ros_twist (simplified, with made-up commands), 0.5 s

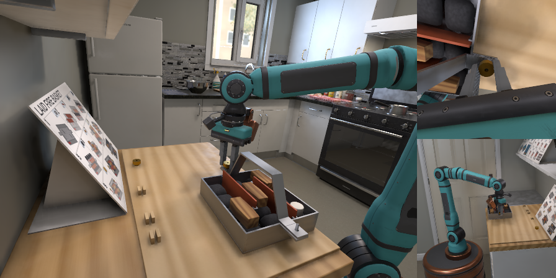R 516 -154 80, 0 0 -100, 62 -78 0, 25. Camera 716 420 355, -22 -92 -32, -98 20 7

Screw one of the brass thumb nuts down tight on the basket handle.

twist: {linear: {x: 0.000, y: 0.000, z: 0.000}, angular: {x: 0.00, y: 0.00, z: 0.00}}
gripper: {position: 0.012}
